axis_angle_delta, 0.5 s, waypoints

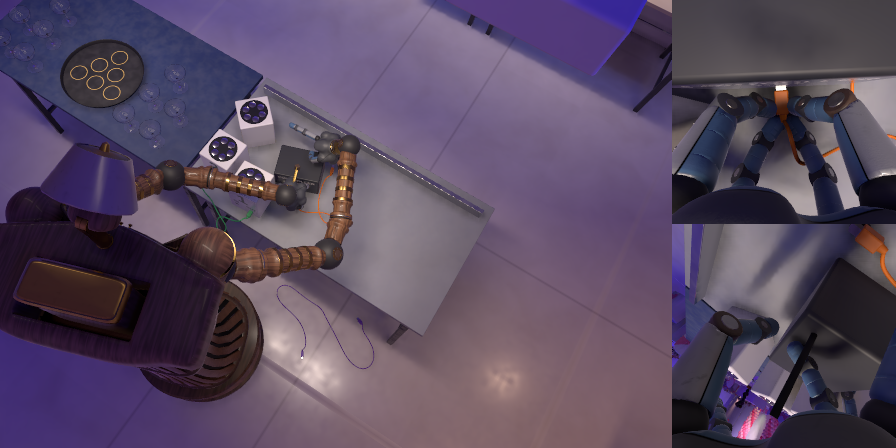R 768 -388 919, 27 51 -82, -93 35 -9, 22, tips 0 -22 179, 146 0 157, -1 20 178, -146 0 157. L 591 -343 829, 43 1 -90, 62 -73 29, 13, tips 0 19 177, 18 -6 177, -1 -15 175, -13 0 175. Base. Camera -277 -612 2877, 35 3 -93, 22 -97 5

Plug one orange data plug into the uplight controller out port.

right position: 0.0 0.1 -0.8; rotation: -0.82 -0.35 -0.45 0.5; gripper: 3.6; thumb: 0.0 -0.1 0.0; index: 0.0 0.0 0.1; middle: 1.7 1.4 0.5; ring: 0.1 0.0 0.0
left position: 1.8 0.2 0.2; rotation: 0.05 -0.79 0.61 0.4; gripper: 0.0; thumb: 0.0 -0.8 -0.4; index: -1.2 0.5 -0.7; middle: 0.1 0.8 -0.5; ring: 0.7 0.0 -0.3
base: 0.0 0.0 0.0
